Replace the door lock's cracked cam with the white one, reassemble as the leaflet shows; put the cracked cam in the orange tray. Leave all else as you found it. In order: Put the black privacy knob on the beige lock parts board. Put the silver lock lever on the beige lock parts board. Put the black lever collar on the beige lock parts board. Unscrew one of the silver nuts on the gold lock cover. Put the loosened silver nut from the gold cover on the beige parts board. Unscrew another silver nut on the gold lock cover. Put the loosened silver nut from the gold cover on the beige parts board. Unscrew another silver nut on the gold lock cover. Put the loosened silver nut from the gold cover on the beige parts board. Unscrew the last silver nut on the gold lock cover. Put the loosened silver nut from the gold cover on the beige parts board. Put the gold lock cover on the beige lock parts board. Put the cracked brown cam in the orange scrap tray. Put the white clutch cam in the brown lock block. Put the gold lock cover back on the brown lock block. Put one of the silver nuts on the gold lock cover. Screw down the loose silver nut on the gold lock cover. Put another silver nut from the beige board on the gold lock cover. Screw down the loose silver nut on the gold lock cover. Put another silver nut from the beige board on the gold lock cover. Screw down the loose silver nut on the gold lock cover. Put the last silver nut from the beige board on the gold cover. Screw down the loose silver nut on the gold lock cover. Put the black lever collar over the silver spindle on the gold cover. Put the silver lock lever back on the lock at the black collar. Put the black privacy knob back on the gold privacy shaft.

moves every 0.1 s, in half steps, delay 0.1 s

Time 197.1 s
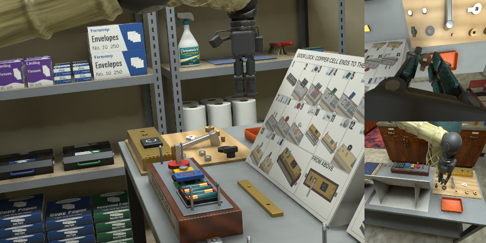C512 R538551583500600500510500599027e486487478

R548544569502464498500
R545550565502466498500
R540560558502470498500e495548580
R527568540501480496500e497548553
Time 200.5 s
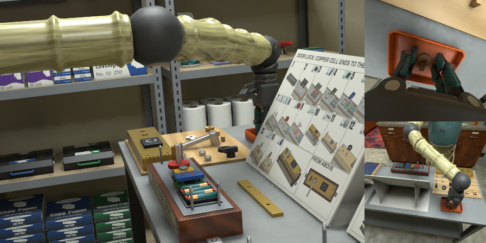C512 R551587602501600500477500597042e485510503

R500500500500500500505
hold
R500498500
R498488500
R498472502
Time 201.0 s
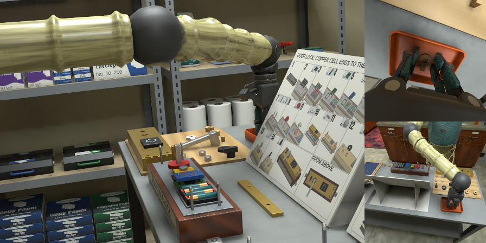C512 R552587601501600500477500597037e485509503

R490446504500506500500
R479428508500518500505e500456488
R460426513500536500500e502456486
R438436520500552500500e501458484
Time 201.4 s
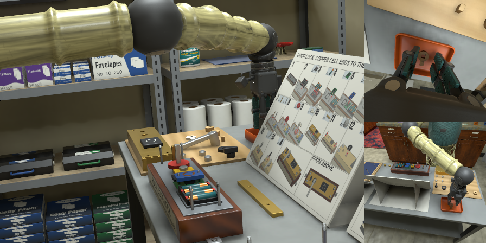C512 R547573603501600500491500600042e485501500

R425450525500564500500e500456486
R415464528498570502500e497464492
R412478529498574502500e496468499
R412488529500576502500e496470501
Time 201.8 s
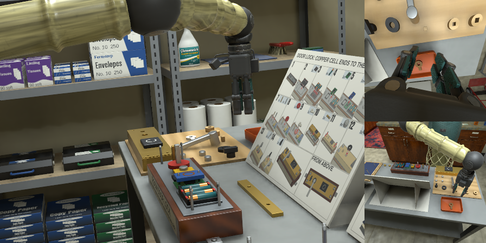C512 R529564609502600500541500591042e485492498

R410498529500578502500e495474505
R410506529500578502500e496482511
R412520531500574502500e496490515
R417532528500570502500e495492521
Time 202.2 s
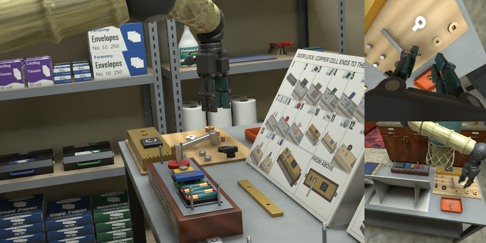C512 R512565615502600500580499560042e484487500

R431548522500560502500e497506521
R446558517500546502500e499518518
R467552511500526502500e500520514
R487536504500510500500e501518508
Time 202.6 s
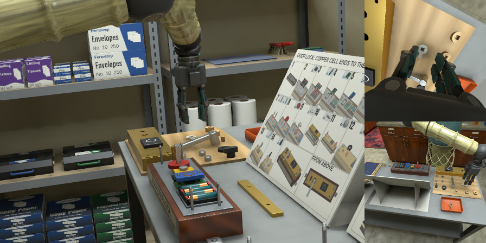C512 R498577619501600500597499523042e483489504

R498518500e501508504
Re500504502
R500498500
hold
